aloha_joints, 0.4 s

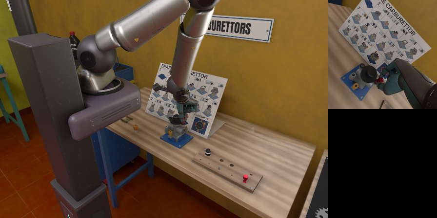R joints 63 60 31 131 -16 -25 -50, 389 -91 133, 0 0 -100, 97 26 0, 4, tips 15 33 124, 17 58 126, 7 45 69, -10 42 61, -22 41 56. Torso joints 913. Base. Camera -316 -592 657, 66 58 -48, 65 -76 -2
[1.103, 1.056, 0.541, 2.278, -0.280, -0.436, -0.874, 0.04, 0.015, 0.033, 0.124, 0.017, 0.058, 0.126, 0.007, 0.045, 0.069, -0.010, 0.042, 0.061, -0.022, 0.041, 0.056, 0.913, 0.000, 0.000, 0.000]

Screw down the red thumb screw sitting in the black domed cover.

[1.102, 1.057, 0.540, 2.278, -0.280, -0.436, -0.874, 0.11, 0.014, 0.028, 0.124, 0.017, 0.062, 0.125, 0.007, 0.045, 0.069, -0.010, 0.042, 0.062, -0.021, 0.041, 0.056, 0.913, 0.000, 0.000, 0.000]
